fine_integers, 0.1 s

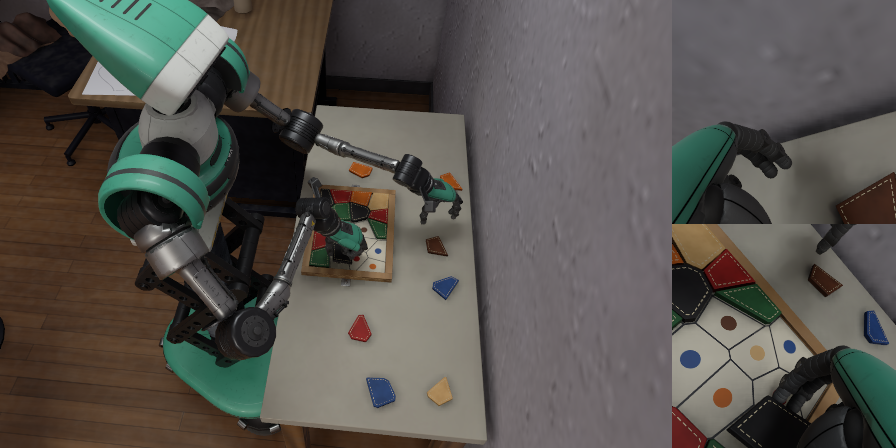R 363 -24 51, -17 -4 -99, 96 24 -17, 44, tips 14 17 124, 23 76 125, 6 76 125, -10 42 57, -22 41 52. L 614 99 73, 1 -1 -100, -92 -39 0, 69, tips 15 -5 125, 24 -88 126, 6 -89 125, -10 -40 66, -21 -40 59. Base. Camera 422 -808 1196, -6 60 -79, 100 9 0
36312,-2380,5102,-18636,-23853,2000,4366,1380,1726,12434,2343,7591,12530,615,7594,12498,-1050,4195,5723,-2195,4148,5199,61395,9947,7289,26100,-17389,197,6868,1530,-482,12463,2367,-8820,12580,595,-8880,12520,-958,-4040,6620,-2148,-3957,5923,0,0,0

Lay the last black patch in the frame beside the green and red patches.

36176,-2507,4523,-18782,-23704,2177,2907,1389,2419,12342,2381,7275,12456,608,7220,12421,-1068,4215,5711,-2131,4068,5263,61404,9948,7279,26100,-17389,196,6882,1533,-479,12463,2365,-8838,12579,592,-8897,12522,-959,-4043,6635,-2122,-3924,5857,-1,8,0
